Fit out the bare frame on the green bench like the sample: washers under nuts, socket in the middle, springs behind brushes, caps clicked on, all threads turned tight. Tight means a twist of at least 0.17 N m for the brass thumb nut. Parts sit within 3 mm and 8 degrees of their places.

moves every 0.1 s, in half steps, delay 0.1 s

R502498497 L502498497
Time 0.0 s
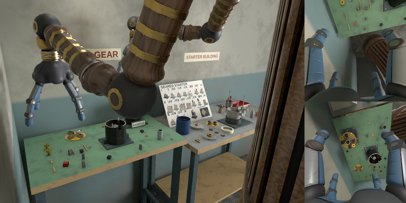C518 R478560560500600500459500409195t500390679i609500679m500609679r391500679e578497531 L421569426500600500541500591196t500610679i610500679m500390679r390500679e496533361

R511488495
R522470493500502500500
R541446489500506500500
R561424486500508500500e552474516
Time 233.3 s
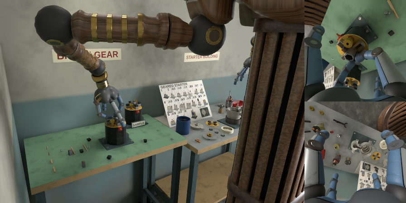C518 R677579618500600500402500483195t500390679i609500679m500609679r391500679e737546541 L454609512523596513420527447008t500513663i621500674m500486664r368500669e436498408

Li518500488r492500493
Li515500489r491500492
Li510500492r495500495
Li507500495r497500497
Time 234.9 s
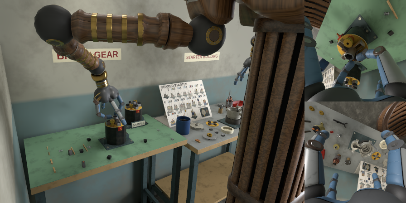C518 R677579618500600500402500483195t500390679i609500679m500609679r391500679e737546541 L454607512523596513420527447017t500518663i646500658m500482663r358500661e436497407

L446470448488466497500r495500496e509468470
L432480437481444496500e510466468
L429490434473428496500e508466481
L429498437472420495500e505468496
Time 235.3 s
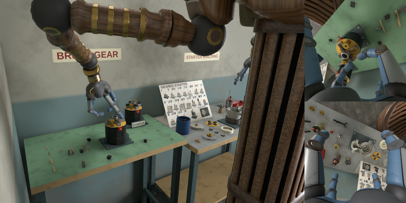C518 R677579618500600500402500483195t500390679i609500679m500609679r391500679e737546541 L444601503522597510437522426024t500522663i646500658m500478663r355500658e438489401

L429504437472420498500e504470501
L431508438473420501500e503472507
L434514438472420502500e502480508
L434524438472420505500e499486516
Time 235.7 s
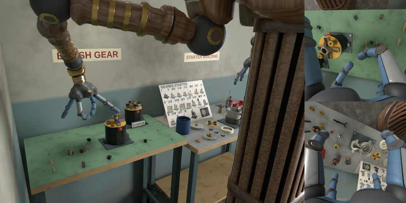C518 R677579618500600500402500483195t500390679i609500679m500609679r391500679e737546541 L428602489520598503492504400024t500522663i646500658m500478663r354500657e439482399

L437534443474420506500e496496519
L441546448474420509500e493508524
L449558453474422509500e490542515
L463568465480434508500e488558514
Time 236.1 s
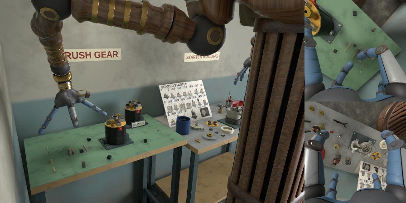C518 R677579618500600500402500483195t500390679i609500679m500609679r391500679e737546541 L414609477517598494552486415024t500522663i646500658m500478663r354500657e439481402

L478572475485452507500e489566512
L489560488491474506500e494564501
L498544496
L501526498501500503500
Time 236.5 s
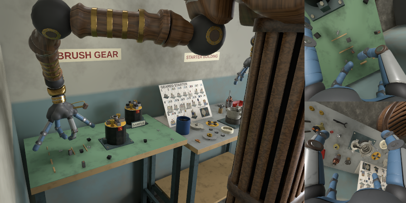C518 R677578618500600500402500483195t500390679i609500679m500609679r391500679e737546541 L408624471517598489580480443024t500522663i646500658m500478663r354500657e437495403

L504514501
L503504499
hold
hold
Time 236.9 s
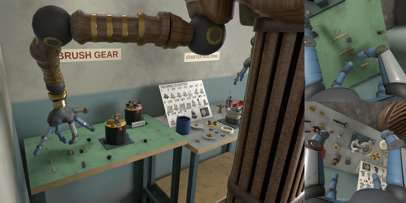C518 R677579618500600500402500483195t500390679i609500679m500609679r391500679e737546541 L408628471516598489580481443024t500522663i646500658m500478663r354500657e437498404

L503510499
L504524501500502500500
L507534500500504500500
L509538501500506500500
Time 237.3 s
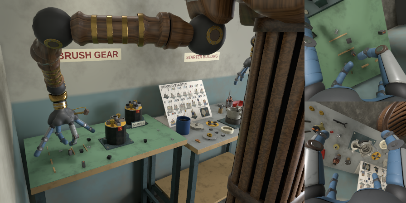C518 R677579618500600500402500483195t500390679i609500679m500609679r391500679e737546541 L408630471515598489580481443024t500522663i646500658m500478663r354500657e436500404

L504532501
L503524499t500497500m500503500
Lt500495500m500505500e501518498
Lt500495500m500505500
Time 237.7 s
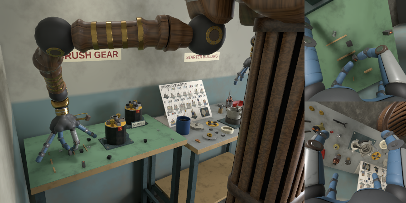C518 R677579618500600500402500483195t500390679i609500679m500609679r391500679e737546541 L409637472515598488578480441023t500521663i646500658m500479663r354500657e436506406

Lt500495500m500506500
Lt500495500m500506500
Lt500495500m500506500
L501500498t500495500m500506499
